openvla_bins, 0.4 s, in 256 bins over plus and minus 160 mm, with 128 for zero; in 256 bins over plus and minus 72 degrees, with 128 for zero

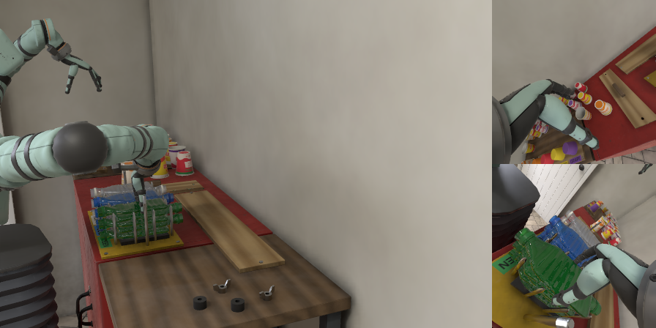R -264 101 1292, 2 97 24, -36 -22 90, 47, tips 13 -2 105, 13 77 105, 6 37 53. L -511 -234 1620, 2 97 25, -84 15 -52, 81, tips 13 10 103, 18 -89 104, 3 -90 105. Base. Camera 506, -2 -97 -25

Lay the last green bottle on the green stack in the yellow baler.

128 129 128 128 128 128 140 128 123 127 128 134 127 128 128 128 128 128 128 128 128 128 255 128 128 128 128 128 128 128 128 128 128 128 128
